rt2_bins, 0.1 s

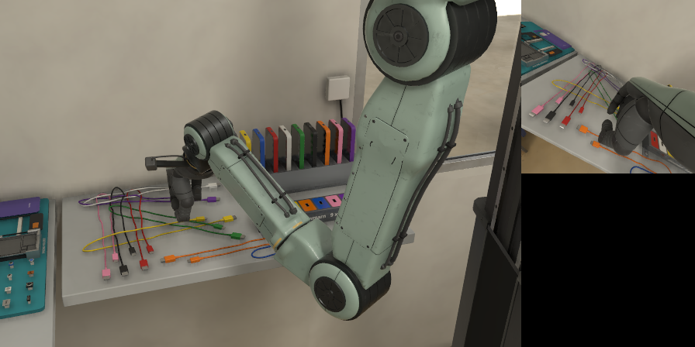R 432 -383 957, 12 3 -99, 26 -96 0, 6, tips 22 39 129, 24 74 130, 8 52 90, -13 48 80. Camera 285 672 1612, -2 -88 -47, -100 2 -1

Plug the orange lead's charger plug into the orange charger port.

0 128 128 121 128 128 128 242 128 128 128 128 128 128 128 128 128 128 128 128
